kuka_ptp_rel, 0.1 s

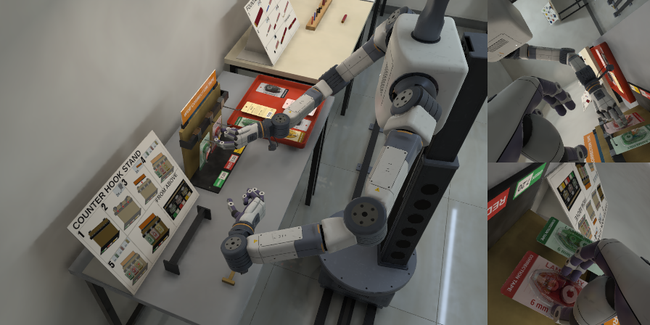R joints 34 11 -66 80 -55 -34 5, 652 53 134, 98 -21 -6, 21 98 -1, 40, tips 16 19 125, 24 74 125, 6 74 125, -10 43 56, -22 42 51. L joints 39 66 -51 59 -23 98 -12, 507 396 217, 61 -77 -18, 78 62 0, 49, tips 15 -15 124, 24 -79 125, 6 -80 125, -10 -40 66, -22 -39 60. Torso joints 737. Base. Camera 343 1162 1182, 14 -68 -72, -98 -19 0

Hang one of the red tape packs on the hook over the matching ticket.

R: PTP_REL {A1 -0.28, A2 0.15, A3 -0.10, A4 0.62, A5 0.13, A6 -0.37, A7 -0.35}
R: GRIP(50.0)
R: SET_thumb({thumb_x 0.2, thumb_y -3.4, thumb_z 0.1})
R: SET_index({index_x 0.1, index_y 3.5, index_z 0.0})
R: SET_middle({middle_x 0.0, middle_y 3.5, middle_z 0.1})
R: SET_ring({ring_x 0.5, ring_y -0.5, ring_z 1.7})
R: SET_little({little_x -0.4, little_y -1.0, little_z 1.1})
L: PTP_REL {A1 -0.02, A2 0.03, A3 0.01, A4 0.05, A5 0.01, A6 -0.03, A7 0.00}
L: GRIP(49.5)
